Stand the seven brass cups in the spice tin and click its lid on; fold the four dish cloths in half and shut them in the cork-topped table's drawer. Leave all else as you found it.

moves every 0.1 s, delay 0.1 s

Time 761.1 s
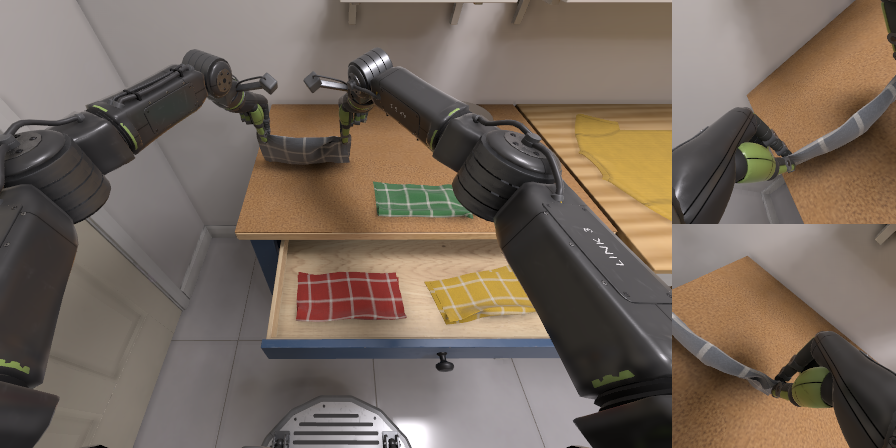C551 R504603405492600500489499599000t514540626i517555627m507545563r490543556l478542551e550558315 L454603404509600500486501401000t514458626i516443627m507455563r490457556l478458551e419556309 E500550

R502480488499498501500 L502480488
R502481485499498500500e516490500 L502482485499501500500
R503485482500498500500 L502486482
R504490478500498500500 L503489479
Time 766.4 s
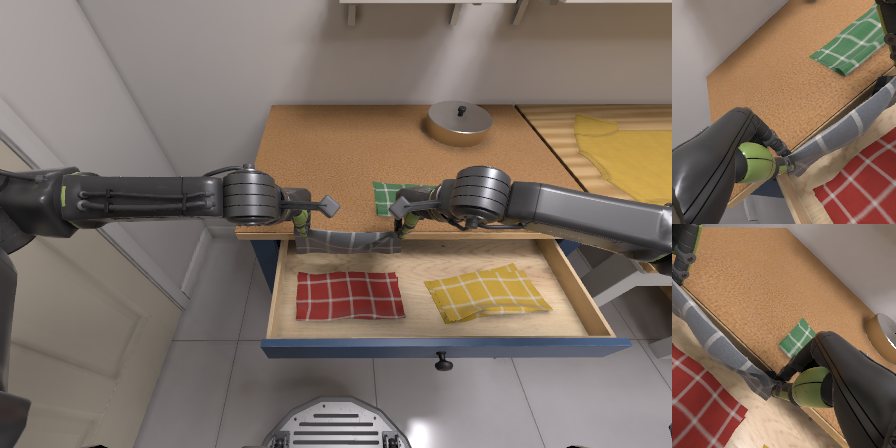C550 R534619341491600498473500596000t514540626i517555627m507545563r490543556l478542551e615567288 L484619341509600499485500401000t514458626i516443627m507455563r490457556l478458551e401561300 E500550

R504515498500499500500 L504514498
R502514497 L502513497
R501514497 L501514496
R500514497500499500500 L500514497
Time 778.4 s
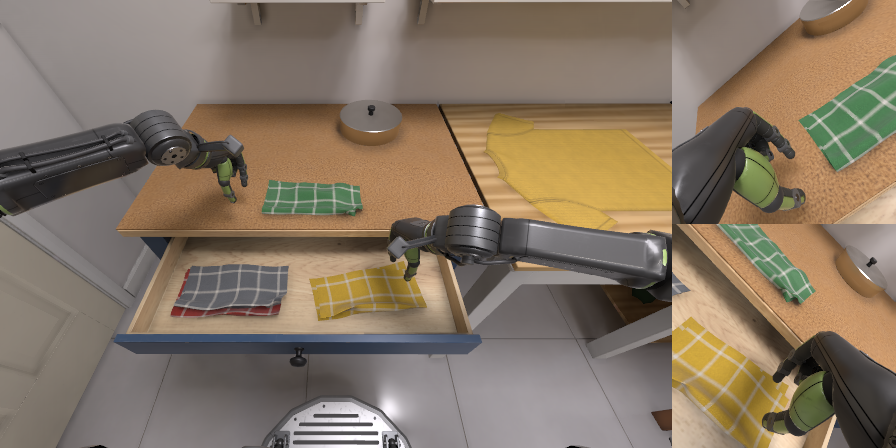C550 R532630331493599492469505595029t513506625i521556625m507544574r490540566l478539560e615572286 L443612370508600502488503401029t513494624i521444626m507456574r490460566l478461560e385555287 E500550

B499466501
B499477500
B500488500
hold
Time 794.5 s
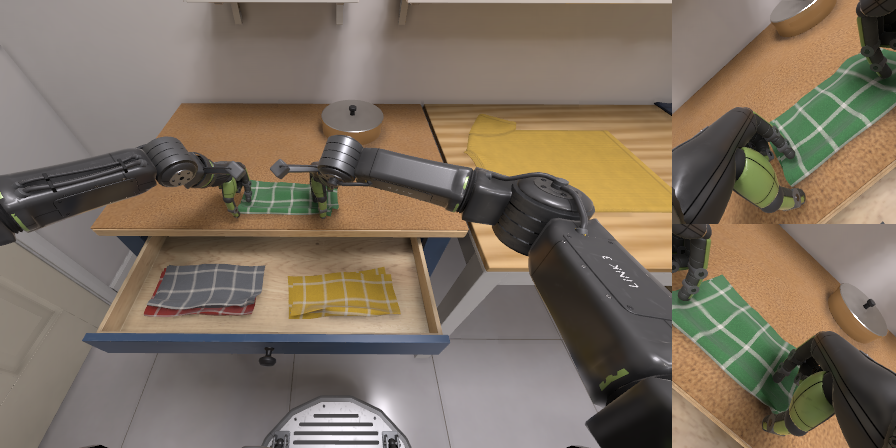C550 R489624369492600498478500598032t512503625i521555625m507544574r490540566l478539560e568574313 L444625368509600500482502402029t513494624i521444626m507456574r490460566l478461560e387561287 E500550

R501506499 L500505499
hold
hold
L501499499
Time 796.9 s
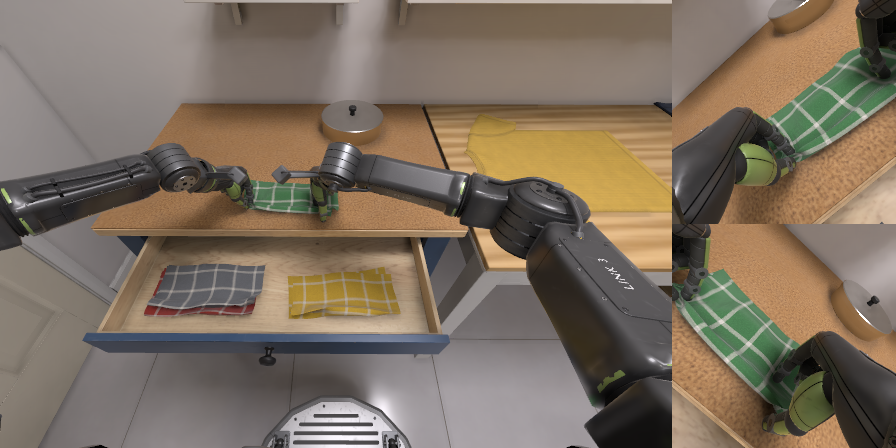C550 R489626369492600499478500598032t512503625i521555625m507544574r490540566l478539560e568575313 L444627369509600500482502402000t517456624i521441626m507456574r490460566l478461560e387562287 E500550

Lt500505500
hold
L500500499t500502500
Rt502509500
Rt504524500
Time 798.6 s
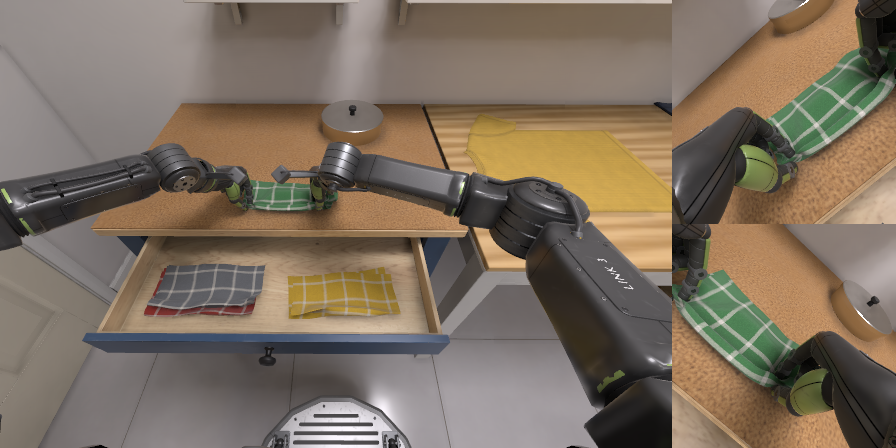C550 R489626369492600499478500598000t516539624i521556626m507544574r490540566l478539560e568575313 L444627369509600500482502402000t516462624i521444626m507456574r490460566l478461560e387562287 E500550

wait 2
Rt499506500i497498500 Lt499496500i497502500
Ri495496500 Li496504500
R501501498500500500500t499507499 Lt499496500i496505500
R502501499t500508499i498494499 Lt499494500i498506499
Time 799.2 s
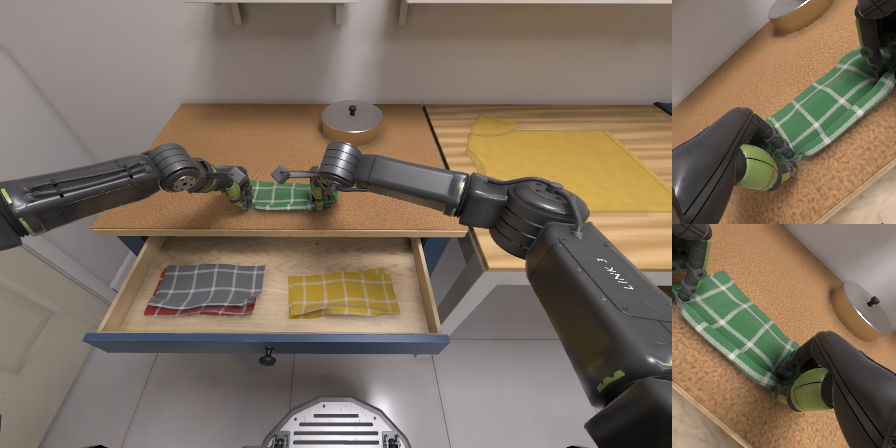C550 R488626369491600499478499598000t515539626i519556626m507544574r490540566l478539560e568575313 L444627369509600500482502402000t515461625i519445626m507456574r490460566l478461560e387562287 E500550

Rt501507498i500494498 Lt500493499i499503499
Rt502512496i501489496m500500498r500500498l501500498 Lt501494498i501506498
Rt503519494i503483494m500500497r500500497 Lt502490497i502511497m500500499r500500499l500500499
Rm500500497l501500497 Lt502487495i503515495m500500497r500500497l501500497
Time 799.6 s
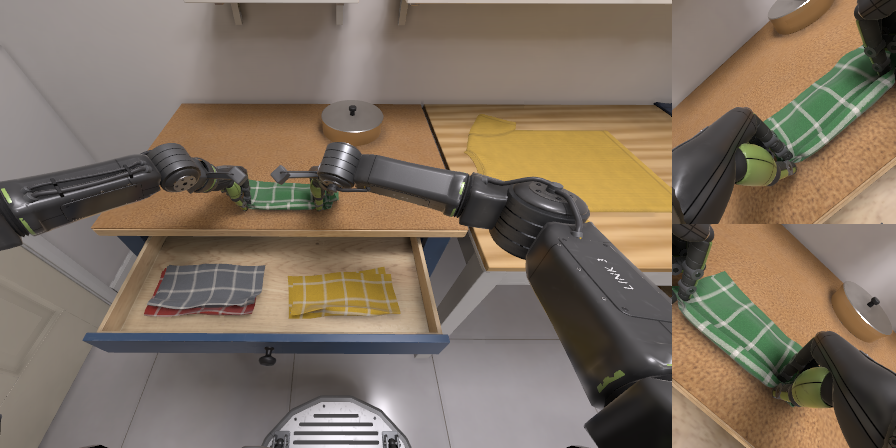C550 R488626369491600499478499598000t514540626i516555626m507544573r490540565l479539559e568575313 L444627369509600500482502402000t514461625i516445626m507456574r490460566l478461560e387562287 E500550

Rm500500497r500500497 Lt502485495i503516494
Rm500500497r500500497l501500497 Li502516494m500500497r500500497
Rm500500497 Lm500500497r500500497l501500497
Rm500500497r500500497l500500498 Lm500500497
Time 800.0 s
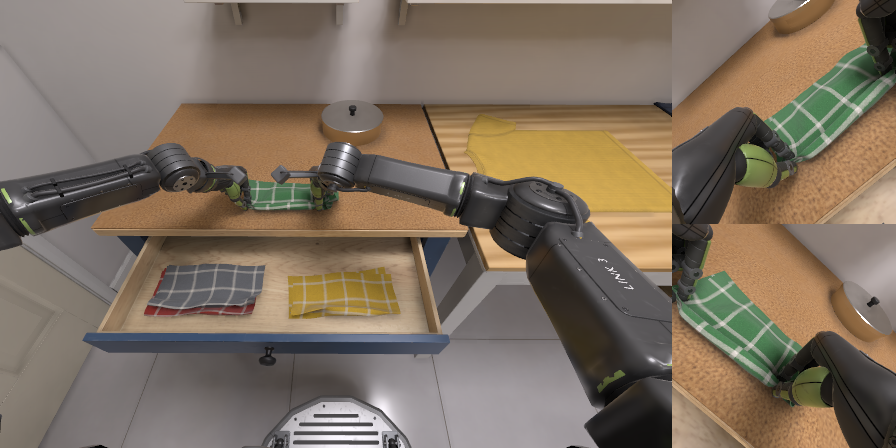C550 R488626369491600499478499598000t514540626i517555627m507544569r490540561l479539556e568575313 L443627369509600501482502402000t515461625i518446626m507456570r490460562l479461557e387562287 E500550

Rm500500497l500500498 Lm500500497r500500497
Rm500500497r500501497l500500498 Lm500500497r500499497l500500498
Rm500500497l500501498 L500500499m500500497l500500498
R502500500m500500497r500501498 L500499499m500500497r500499498l500499498
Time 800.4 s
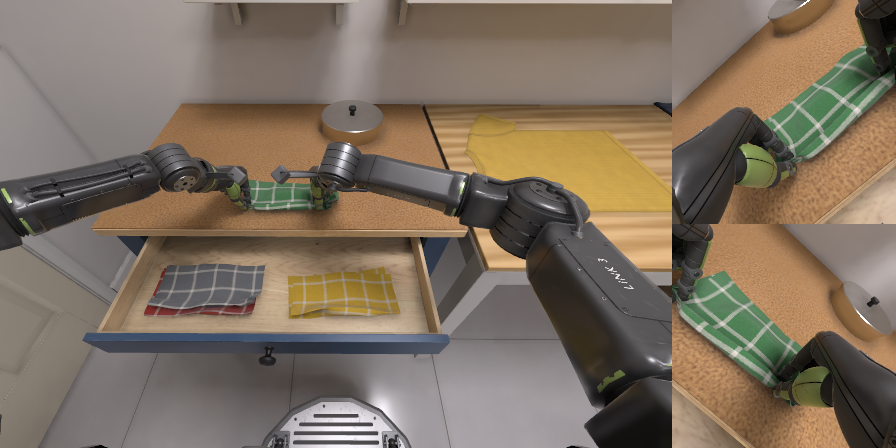C550 R488626369491600499478499598000t514540626i517555627m507544566r490541558l479539553e568575313 L444627369509600500482502402000t515461625i517446626m507456567r490460559l479461554e387562287 E500550

R502499500m500501498r500501498l500501499 L500497499m500500497r500499498l500499498
R502497500m500501498l500501499 L500496499m500499498
R502495499r500501499 L500494499r500499499l500499499
R502494499r500502499l500501499 L501493500m500499499r499499499
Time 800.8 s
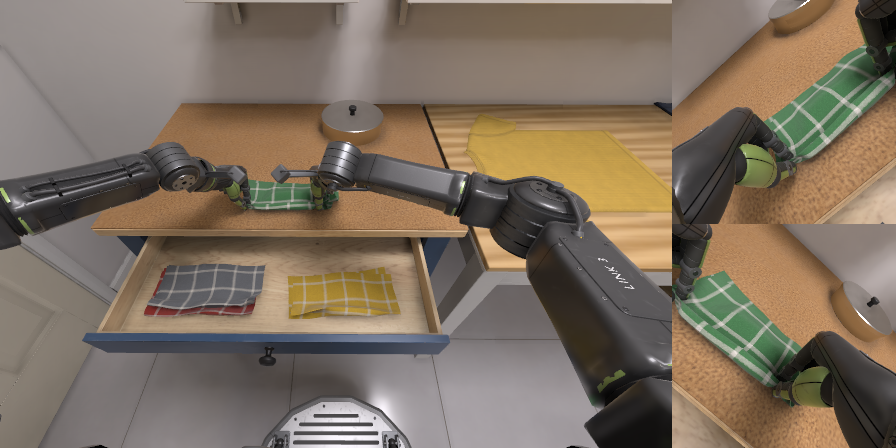C550 R488626369492600498478500598000t514541626i517555627m507545563r490541557l478541552e568574313 L443626369509600500482502402000t515461625i517446626m507456563r490459557l479460552e387562287 E500550

R501492500 L501492500l500499499
R501491500 L501491500r500499499
R501491500 L501490500
R501490501 L501489501
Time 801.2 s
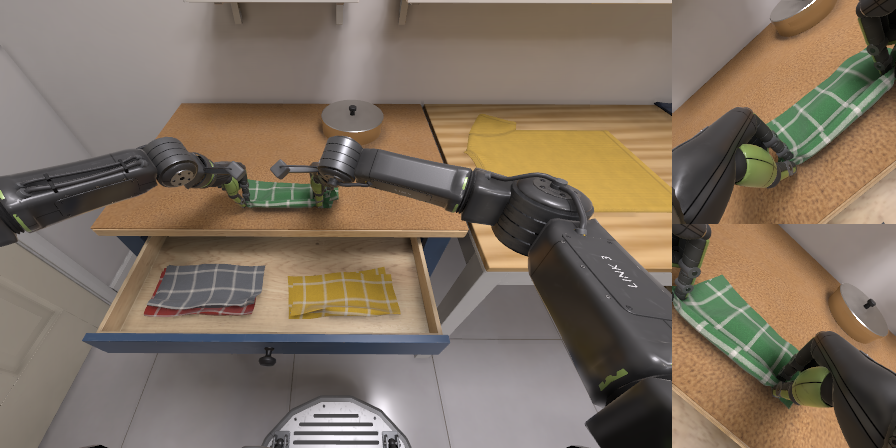C550 R488623369491600499478500598000t514541626i517556627m507545562r490543556l478542551e568573313 L443623369509600500482502402000t515461625i517446626m507455563r490458556l478458551e387560287 E500550

R501488502 L501488501
R501488502 L501488502
R501489502 L501488502
R501489502 L501489503e503493504
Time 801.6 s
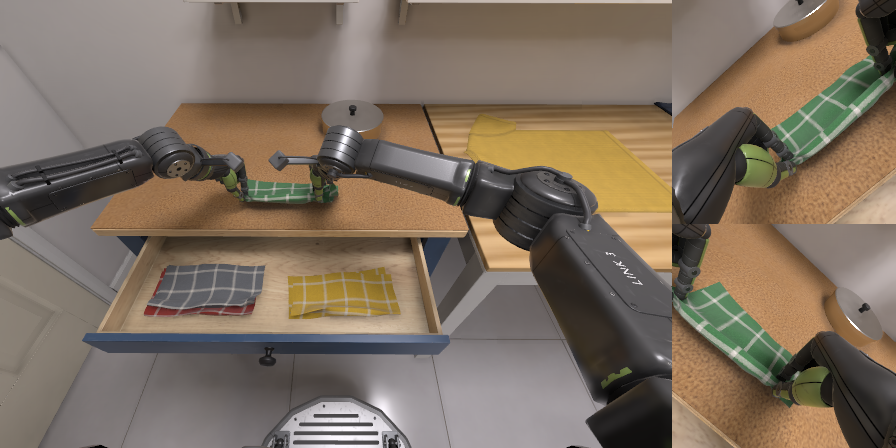C550 R489619370492600499478500598000t514541626i517556627m507545562r490543556l478542551e568570314 L444619370509600500482502402000t515461625i517446626m507455563r490457556l478458551e387559287 E500550

R501489502 L501490503
R501493501 L501493501
R501497500
hold
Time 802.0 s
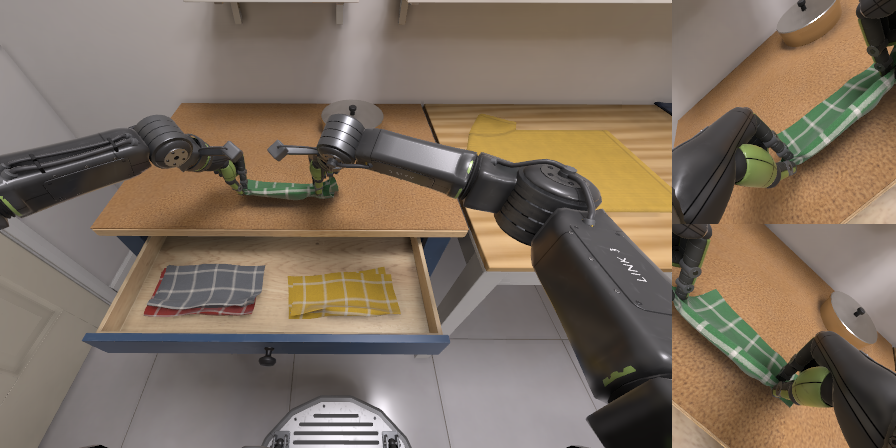C550 R489615371492600499478500598000t514541626i517556627m507545562r490543556l478542551e568569314 L444616371509600500482502402000t515461625i517446626m507455563r490457556l478458551e387557288 E500550

hold
R501495500 L500495500
R501491501 L500491502
R501488503 L501487503499500501500
R502486504 L501486503
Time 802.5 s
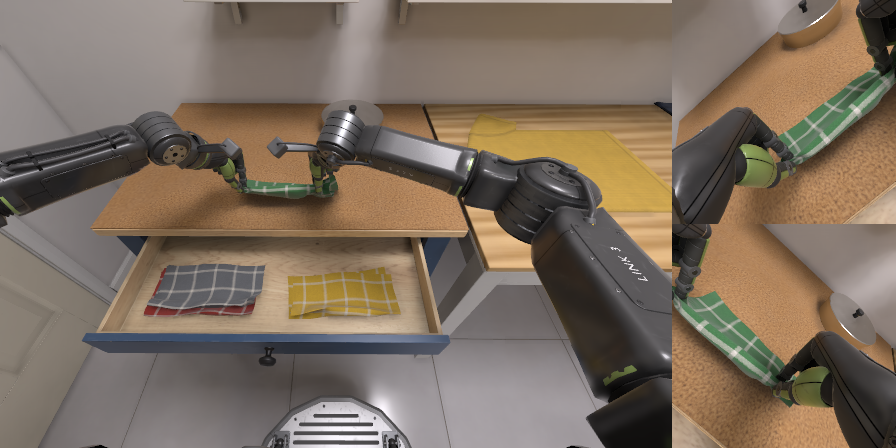C550 R488613372492600499478500598000t514541626i517556627m507545562r490543556l478542551e567567314 L443614372509600500482502402000t515461625i517446626m507455563r490457556l478458551e388556288 E500550

R502484504 L501484504
R502484504 L501484504
R501484503 L501484503
R502483502 L501484502
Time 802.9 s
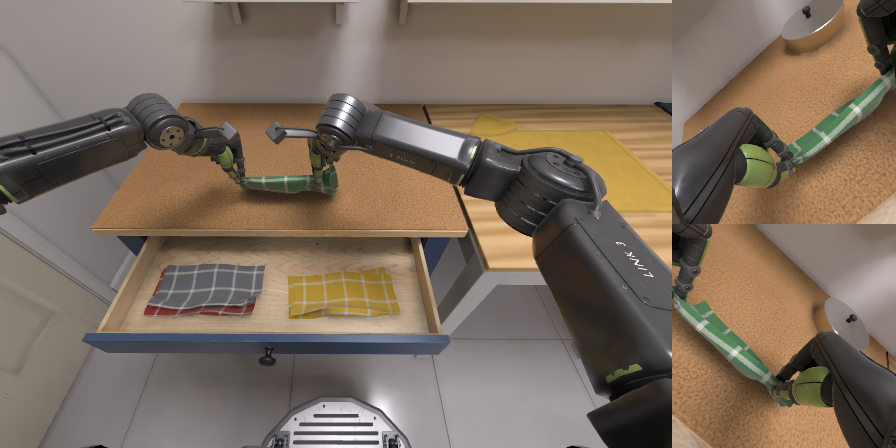C550 R489608374492600499478500598000t514541626i517556627m507545562r490543556l478542551e567565315 L443609374509600499482501402000t514461625i517446626m507455563r490457556l478458551e389554289 E500550

R503482501 L502482501499500500500
R504481500500499500500 L504480499
R506479498 L505479497
R507479495500499500500 L507480495
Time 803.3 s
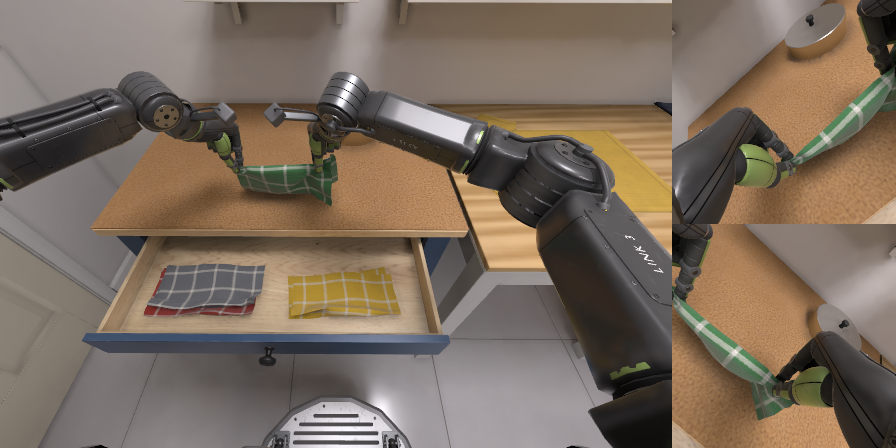C550 R490600375492600499477500597000t514541626i517556627m507545562r490543556l478542551e567560315 L444600374509600498482500402000t514461625i517446626m507455563r490457556l478458551e390551290 E500550

R511483492 L511483492
R515488488500499500500 L515488488e502491501
R520493485 L519493485
R522497483499499500500 L522497483
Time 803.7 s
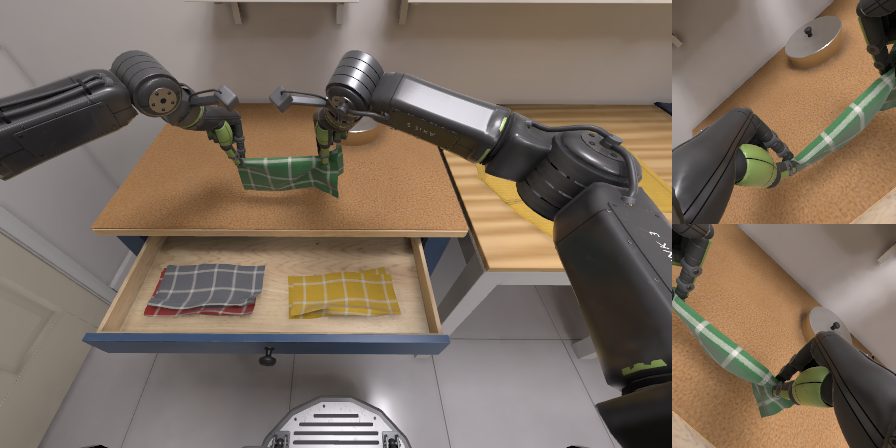C550 R495594371492600499476499597000t514541626i517556627m507545562r490543556l478542551e574557314 L449595371509600498482500402000t514461625i517446626m507455563r490457556l478458551e390547290 E500550

R522499483 L522499482
R520499484500499500500 L519499484
R517499486e519505493 L516499487
R514499489e515504494 L514499489
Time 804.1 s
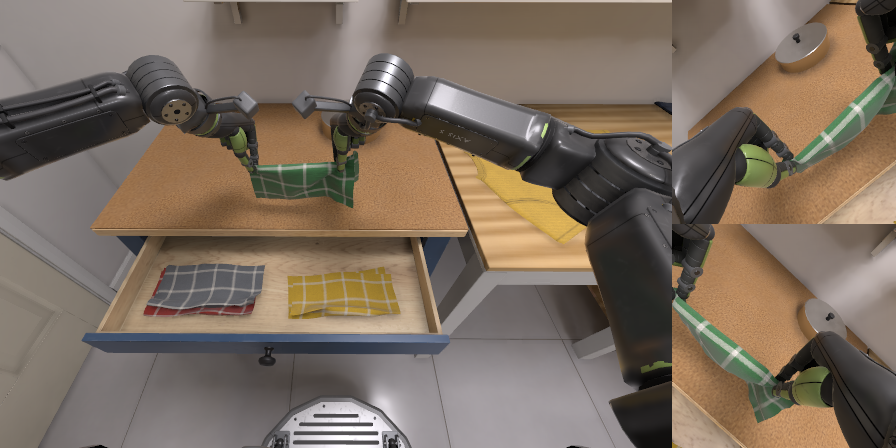C550 R502593366492600498475500597000t514541626i517556627m507545562r490543556l478542551e582558312 L457594365509600498482500402000t514461625i517446626m507455563r490457556l478458551e390547291 E500550

R510500492e509504496 L511499491
R507499494 L507498494
L504499496
R502498498
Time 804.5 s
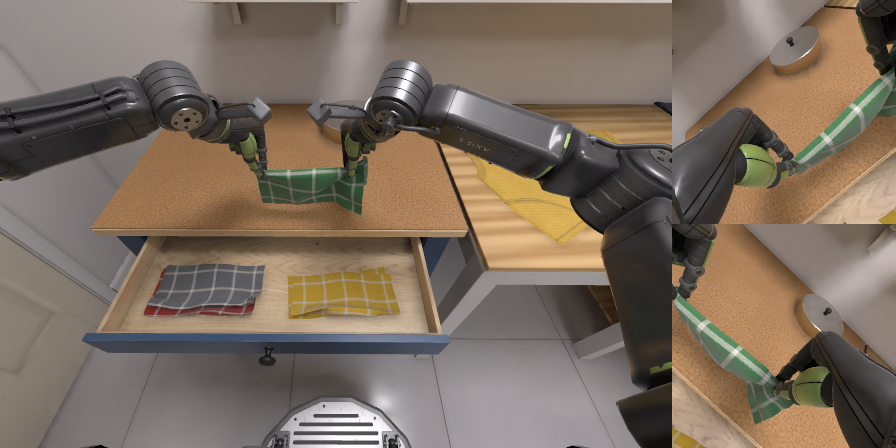C550 R507594362492600498475500597000t514541626i517556627m507545562r490543556l478542551e587559310 L461594362509600498482500402000t514461625i517446626m507455563r490457556l478458551e391546292 E500550

hold
hold
L500499499
hold
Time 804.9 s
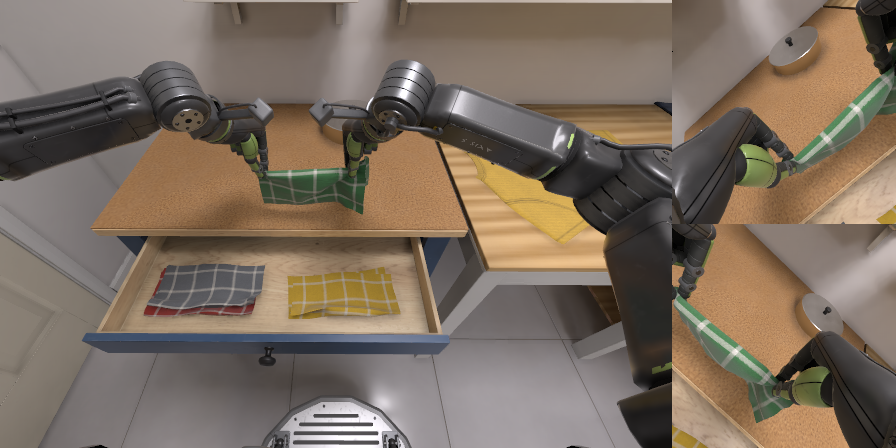C550 R507594362492600498475500597000t514541626i517556627m507545562r490543556l478542551e587559310 L462594361509600498482500402000t514461625i517446626m507455563r490457556l478458551e392546292 E500550

hold
hold
R503500495500499500500 L502499495
R505500491 L505499491
R509500485500499500500 L508499485
